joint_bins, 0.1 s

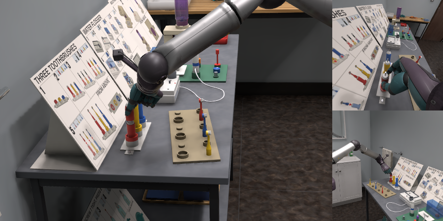R joints -1 67 10 51 120 -73 -23, 748 -97 119, 46 -23 -86, -45 -89 0, 10, tips 16 28 124, 16 62 125, 7 45 63, -10 43 56, -22 42 51. Torso joints 701. Base. Camera 817 1308 718, -11 -91 -40, -99 14 -5

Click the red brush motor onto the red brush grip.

128 129 128 128 128 128 128 0 128 128 128 128 128 128 128 128 128 128 128 128 128 128 128 128 128 128 128
